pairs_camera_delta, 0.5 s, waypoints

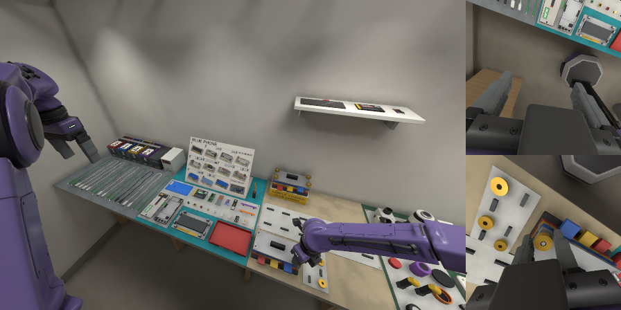R 260 411 602, 0 80 60, -92 23 -31, 34. L -479 3 490, 0 80 60, 98 13 -17, 94. Base. Camera 766, 0 -80 -60

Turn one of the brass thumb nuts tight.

R: position x=+0 y=-1 z=+0 rotation rx=+0.0 ry=+2.2 rz=+1.6 | L: position x=+0 y=+0 z=+0 | base forward=+0 left=+0 turn_left=+0.0
